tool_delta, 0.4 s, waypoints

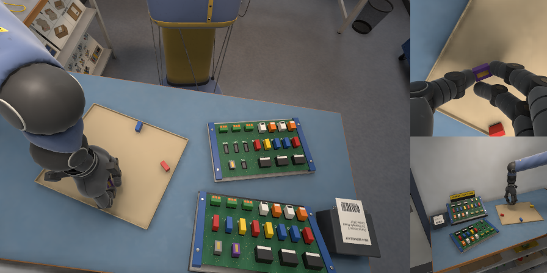R -203 591 128, 0 100 -1, -16 1 99, 6, tips 0 -15 175, 15 22 179, -15 4 172. Camera 657, 8 90 43, 100 -9 0

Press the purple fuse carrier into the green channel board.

R469505480500500499494t500512496i500478492m500500501
